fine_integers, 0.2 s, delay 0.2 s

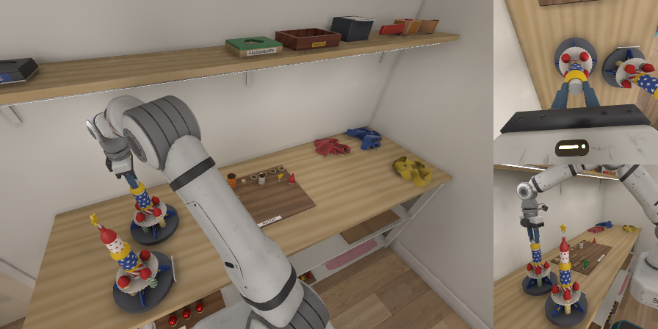R 633 264 1054, 0 0 -100, -100 1 0, 29. Camera 0 115 1586, 68 -31 -66, -42 -91 0
63258,26411,105380,22072,-22314,22,2852

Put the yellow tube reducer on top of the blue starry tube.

63288,26416,104116,22074,-22314,22,2262
